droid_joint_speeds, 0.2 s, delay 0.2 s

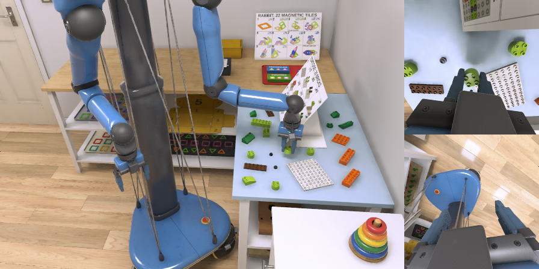R joints -2 -42 128 0 -86 2, 179 -212 863, 0 0 -100, 0 -100 0, 94. L joints 37 -3 93 0 -90 88, 351 420 817, 1 1 -100, 82 57 1, 30. Torso joints 775. Base. Camera 1100 -466 1756, -68 42 -60, 55 83 -5

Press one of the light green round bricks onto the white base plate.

[0.01, -0.01, 0.00, 0.00, 0.01, -0.01, 0.00, -0.40, 0.49, -0.61, 0.03, 0.13, 0.55, 1.00, 0.000, 0.000, 0.000, 0.00]
